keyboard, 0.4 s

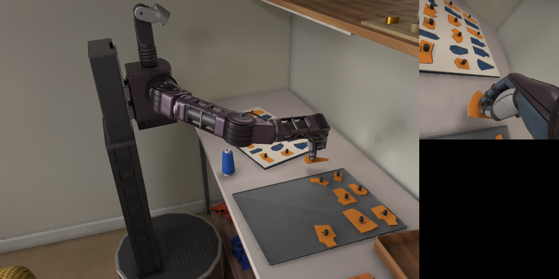R 318 718 1103, 1 100 0, 31 0 95, 3, tips 12 31 105, 20 47 106, 5 48 105, -8 35 48, -18 35 44. Base. Camera 782, -4 49 87, 100 8 0

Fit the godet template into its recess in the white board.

> d2 w66 q16 x3
